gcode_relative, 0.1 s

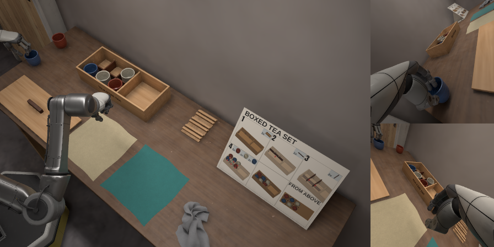R 599 -369 223, 0 0 -100, 82 58 0, 21, tips 16 32 134, 25 69 135, 7 69 135, -11 43 71. L 554 336 78, 17 -12 -98, -80 56 -21, 21, tips 15 -32 134, 26 -69 135, 7 -69 135, -11 -43 71. Base. Camera 342 -1182 1300, 36 43 -83, 75 -66 -2

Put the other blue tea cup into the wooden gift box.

T2 G91 G1 X-0.1 Y-0.1 Z-4.3 A0.0 B0.0 C0.0 S21.2
